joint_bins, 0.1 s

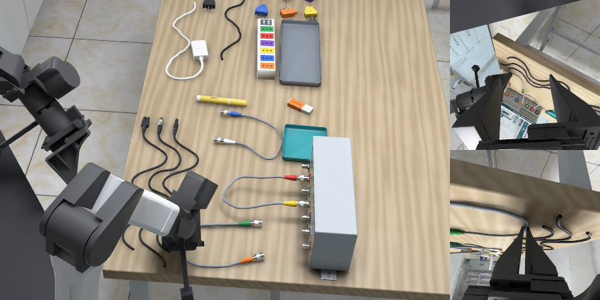R joints 27 12 132 2 69 -30, 373 -96 14, 30 56 -77, -89 46 -1, 4. L joints 29 -29 149 22 67 24, 230 112 96, 31 -61 -73, 31 79 -53, 75. Camera -42 -908 1210, 37 60 -71, 86 -51 2

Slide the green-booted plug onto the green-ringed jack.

128 128 128 128 128 128 12 128 128 128 128 128 128 255
